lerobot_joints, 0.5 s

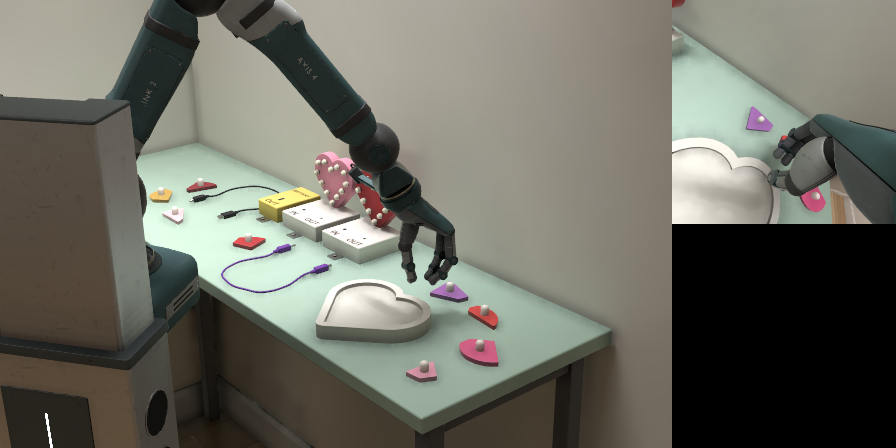R joints 62 21 122 9 -8, 294 -413 78, -15 10 -98, 56 -81 -17, 17, tips 15 31 124, 24 63 125, 6 63 125. Torso joints 558. Base. Camera -1164 -742 775, 88 28 -38, 29 -96 -3
{"j1.pos": 61.8, "j2.pos": 21.1, "j3.pos": 122.3, "j4.pos": 9.0, "j5.pos": -7.8, "grip.pos": 18, "thumb_x.pos": 15.3, "thumb_y.pos": 31.0, "thumb_z.pos": 124.1, "index_x.pos": 24.0, "index_y.pos": 62.7, "index_z.pos": 125.2, "middle_x.pos": 6.3, "middle_y.pos": 63.1, "middle_z.pos": 125.0, "t1.pos": 557.9, "forward.pos": 0.0, "left.pos": 0.0, "turn_left.pos": 0.0}

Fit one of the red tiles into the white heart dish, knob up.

{"j1.pos": 64.8, "j2.pos": 32.4, "j3.pos": 109.7, "j4.pos": 2.5, "j5.pos": -0.4, "grip.pos": 18, "thumb_x.pos": 15.2, "thumb_y.pos": 31.3, "thumb_z.pos": 124.2, "index_x.pos": 23.9, "index_y.pos": 62.8, "index_z.pos": 125.2, "middle_x.pos": 6.3, "middle_y.pos": 62.4, "middle_z.pos": 124.9, "t1.pos": 557.9, "forward.pos": -0.1, "left.pos": 0.0, "turn_left.pos": 0.0}
